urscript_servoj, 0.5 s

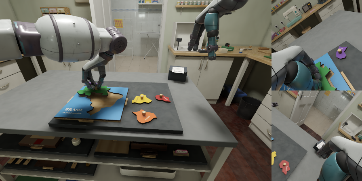R joints 137 56 -65 109 -103 97 -131, 724 -261 278, 0 0 -100, 100 0 0, 119, tips 21 -14 152, 30 130 154, 6 130 155. L joints 144 26 -106 82 81 -111 133, 853 172 79, 0 0 -100, -10 -99 0, 1, tips 23 -49 152, 30 -68 152, 5 -73 151. Torso joints 278. Camera 269 -4 373, 87 -4 -49, -4 -100 0
servoj([2.3933, 0.9812, -1.1414, 1.9045, -1.7919, 1.6902, -2.2857]) # right
rq_move(0) # right
set_thumb([0.021, -0.014, 0.152]) # right
set_index([0.030, 0.130, 0.154]) # right
set_middle([0.006, 0.130, 0.155]) # right
servoj([2.5118, 0.4511, -1.8473, 1.4246, 1.4113, -1.9438, 2.3227]) # left
rq_move(254) # left
set_thumb([0.023, -0.049, 0.152]) # left
set_index([0.030, -0.068, 0.152]) # left
set_middle([0.005, -0.073, 0.151]) # left
set_torso([0.278])

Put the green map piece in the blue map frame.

servoj([2.5311, 0.4423, -1.8889, 1.4231, 1.4374, -1.9159, 2.3256]) # left
rq_move(255) # left
set_thumb([0.023, -0.061, 0.148]) # left
set_index([0.029, -0.062, 0.150]) # left
set_middle([0.006, -0.068, 0.149]) # left
